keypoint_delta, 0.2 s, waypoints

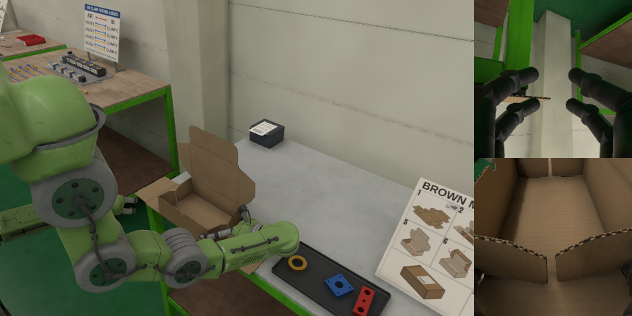R -42 788 814, -67 42 61, 67 0 74, 126, tips 19 -84 138, 18 82 139, -18 81 141, -18 -84 140. L -392 813 955, 17 64 75, -97 0 22, 29, tips 19 23 147, 18 -22 146, -18 -22 146, -18 23 147. Base. Camera 1614, 0 54 84, 100 0 0

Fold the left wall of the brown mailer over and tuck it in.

R500501500499501500499501500t500512505i500480507m500444507r500559509 L503545513505489508496489510t500500500i500500500m500500500r500499499 B500500500
